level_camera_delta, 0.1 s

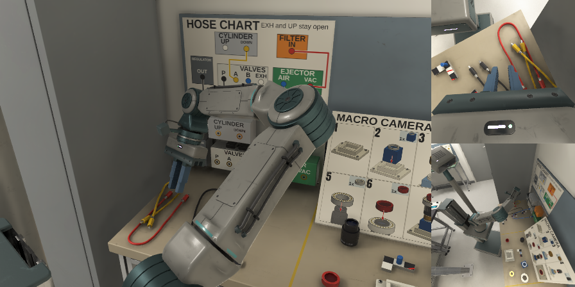R -123 530 853, -30 90 -30, -70 1 71, 20. Base. Camera 1490, -2 43 90, 100 4 0

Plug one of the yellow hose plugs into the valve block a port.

R483504495499482501500 B500500500
